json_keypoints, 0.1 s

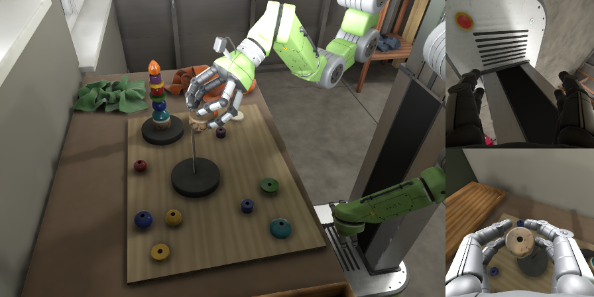R 572 105 1070, 73 38 -56, 46 -89 0, 18, tips 18 -19 144, 18 15 142, -18 32 146, -18 -32 147. L 89 67 508, -33 -46 -82, 4 -88 48, 126, tips 18 74 147, 18 -74 147, -18 -74 147, -18 74 147. Base. Camera 624 698 1489, -13 -74 -66, -99 17 0
{"right": {"points": [483.6, 59.8, 1137.9, 563.1, 122.2, 1070.6, 580.4, 88.7, 1070.4], "thumb": [18.4, -18.9, 143.9], "index": [18.4, 14.8, 142.4], "middle": [-18.4, 32.2, 146.5], "ring": [-18.4, -32.0, 146.6]}, "left": {"points": [128.2, 121.9, 606.7, 91.3, 2.5, 542.6, 86.1, 130.8, 472.9], "thumb": [18.4, 74.0, 146.6], "index": [18.4, -74.1, 146.5], "middle": [-18.4, -74.1, 146.5], "ring": [-18.4, 74.1, 146.5]}, "base": [0.0, 0.0, 0.000]}

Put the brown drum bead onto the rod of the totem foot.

{"right": {"points": [494.5, 32.4, 1145.7, 574.4, 93.6, 1077.7, 591.4, 60.1, 1077.8], "index": [18.4, 14.2, 141.9], "middle": [-18.4, 13.9, 142.0], "ring": [-18.4, -13.7, 141.4]}, "left": {"points": [128.0, 121.8, 606.9, 91.1, 2.4, 542.7, 85.9, 130.8, 473.2]}}
